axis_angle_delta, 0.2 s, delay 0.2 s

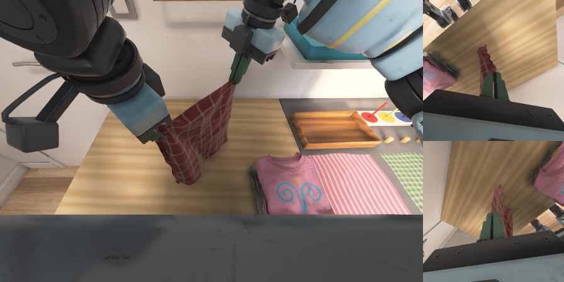R 518 -60 314, 5 20 -98, -70 -69 -18, 2. L 345 111 316, 20 5 -98, 68 71 17, 5. Base. Head 0 55. Camera 171 0 533, 57 0 -82, 0 -100 0

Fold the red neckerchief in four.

right position: 0.0 -0.1 0.2; rotation: 0.41 0.70 0.58 0.3; gripper: 0.5
left position: 0.0 0.0 0.1; gripper: 0.4
base: 0.0 0.0 0.0
